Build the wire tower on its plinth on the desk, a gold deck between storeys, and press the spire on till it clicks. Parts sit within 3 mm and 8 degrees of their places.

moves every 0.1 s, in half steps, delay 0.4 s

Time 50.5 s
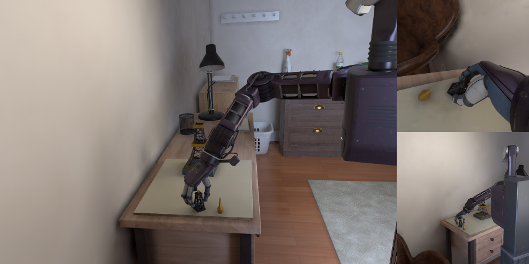C519 R493625449501600500413500450035t513516604i520563605m505563605r492534556l482532550e557552511

hold
hold
R508500501
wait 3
Rt500506499i500495500m500495500
hold
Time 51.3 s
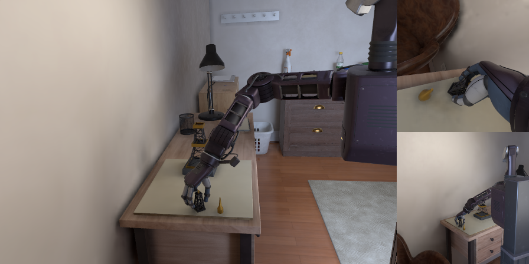C519 R493625449501600500413500450036t513515605i520564605m505563605r492534555l482532550e557552511

Rt500506500i500495500m500495500
Rt500504500i500495500m500495500
Rt500503500i500495500m500495500
Rt500504500i500495500m500495500
Rt500499500i500495500m500495500
Rt500504499i500498499m500498499l501500499
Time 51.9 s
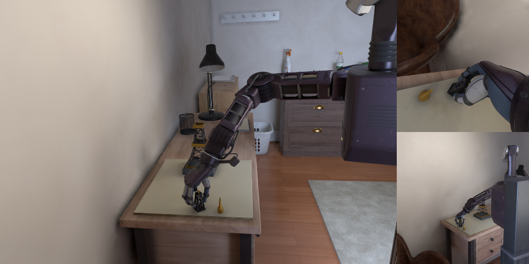C519 R493625449501600500413500450026t513520604i520559605m505559605r492534555l482532550e557552511

Rt501511497i499496499m500496498r500500498l501501498
Rt502519494i499494498m499494497
Rt502519494i499493498m499493497r500500497l501500498
R509494503i499491497m499491496l500500498
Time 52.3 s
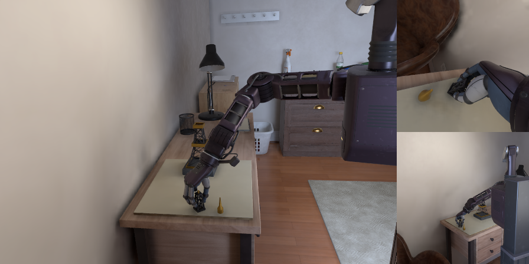C519 R493625449501600500413500450020t513522605i520555606m505554606r492534555l482532550e557552511

R509484503r500500498
R510464509500506500500r500500498l500500498
R509448517500512500500t501517495m500492497r500500498
R508432537502518498500
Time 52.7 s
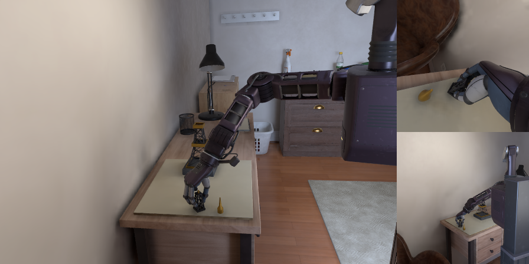C519 R493625449501600500413500450017t513524604i520554605m505554605r492534553l483533548e557552511

R509422553502520498500r500500498l500501498e505452503
R510420569502522498500e512448510
R508424580500524498500e517456515
R507432588500524498500r500501498l500501498
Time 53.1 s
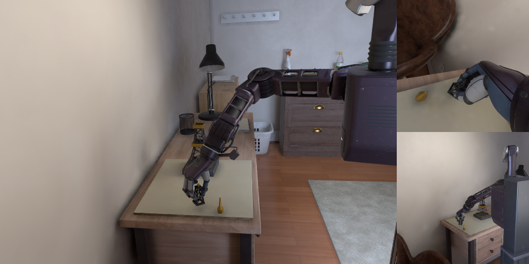C519 R493619451500600500411500453017t513524604i520554605m505554605r492534551l482533546e558548512

R507436590502524500500
R508440594502524498500
R508440594502524498500
R508442594500522498500r499501500
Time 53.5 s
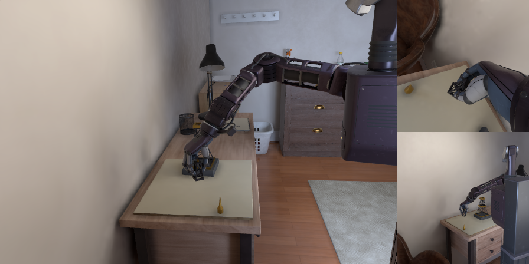C519 R494603463502600500406502467017t512524604i520554605m505554605r492534549l482534544e564536520

R508442594502524500500
R508442596502524498500
R508444596502524498500
R509448598502522498500e499490494
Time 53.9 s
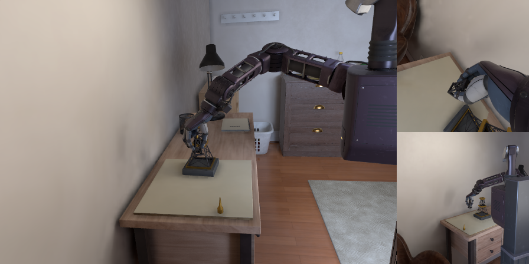C519 R494591481503600500402503483017t512524604i520554605m505554605r492534547l482535543e573529528

R509456598502524498500e492494491
R509478588502524498500e484502489
R508502570500522500500e473512486
R505520544500520500500
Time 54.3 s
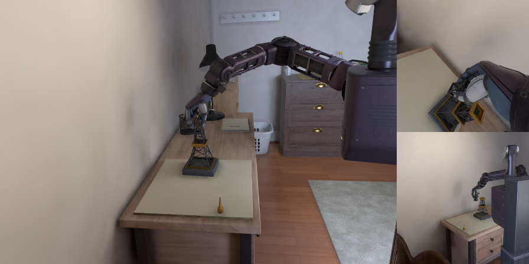C519 R494579500504600499400504499017t512524604i520554605m505554605r491535547l482535543e581525534

R506524521502516500500
R507518505
R506508501502504500500
hold
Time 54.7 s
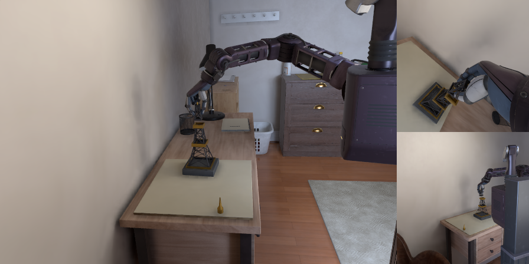C519 R495574517505600499401505514017t512524604i520554605m505554605r491535547l482535543e586523536

hold
hold
R506504501
R506508501500502500500
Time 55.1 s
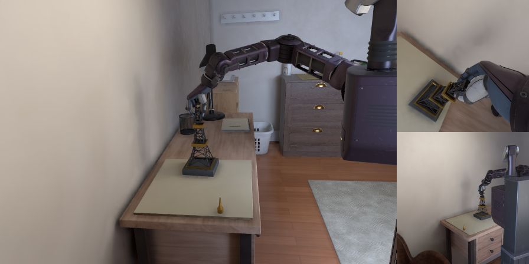C519 R495577519505600499403506522017t512524604i520554605m505554605r491535547l482535543e586524537

R506510501500504500500
R506510501
R506510501
R506510501t503518495r500501499
R506510501
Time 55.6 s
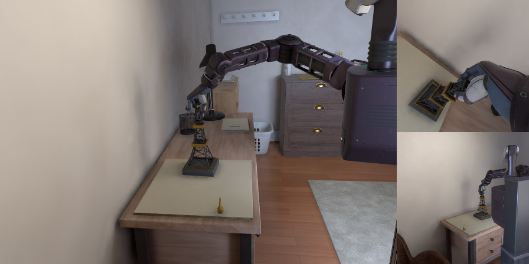C519 R495577519505600499403506522017t512524604i520554605m505554605r491535547l482535543e586524536

R506512501
R506512501
R506510501
hold
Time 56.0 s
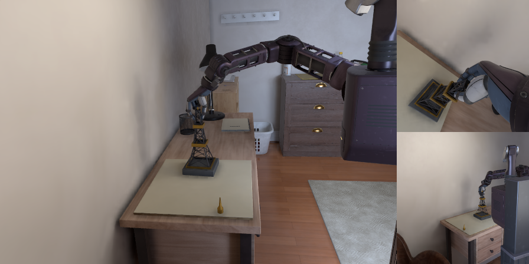C519 R495579519505600499403506523017t512524604i520553605m505554605r491535547l482535543e586524537

hold
R507504503t501509498i499496499m500496499
Rt500499500i500499500m500499500
Rt500498500i500502500m500502500
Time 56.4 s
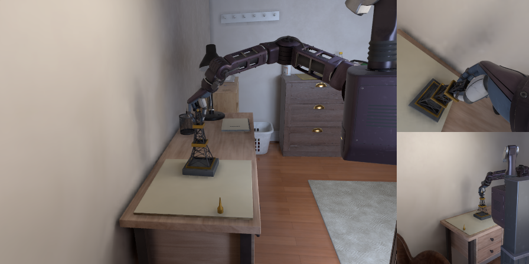C519 R495581519505600499403505523017t513524605i520554605m505554605r491536547l482535543e585525537

Rt500496500i500504500m500504500
R507502503t500492500i500510500m500510500r500500501l500500501
R507498503t500491500r500497503l500499504
R506484501t500495500i500505500m500506500r500498505
R506468499m500501500r500499503
R507444495r500500502l501498503
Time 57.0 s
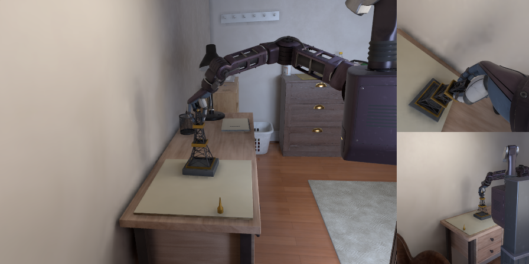C519 R495581519506600499403506523023t513521605i520557605m506557605r491536547l482535543e585525537

R508430486t500501500r500501503l501499503
R513428459500502502500
R518444430r500501503
R523484407500504502500r500500502l500500501
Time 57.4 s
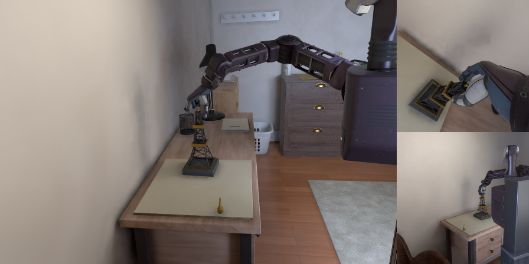C519 R495577519506600499403506524037t513514605i520564605m506564605r491534551l481534546e586524537

R523528399e443486449
R524560403500502502500r500499501
R523572407500502502500
R521576409
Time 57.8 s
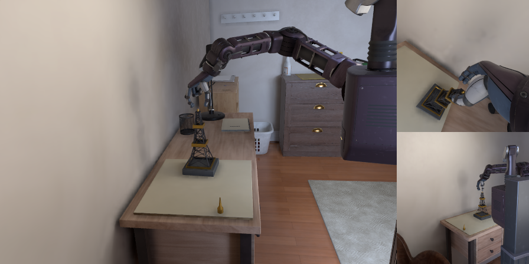C519 R497564509504600499403504524036t513515605i520563605m506563605r491535554l482533549e587517534

R521578407500502500500
R523578407500502502500
R523576407
R523574407500502502500
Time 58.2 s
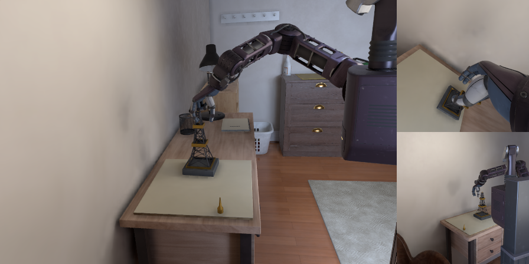C519 R501575490503600500404503526036t513515605i520563605m506563605r492534555l482533550e581515528

R523574407500504502500
R523576409
R522576413
R520568426498502502500
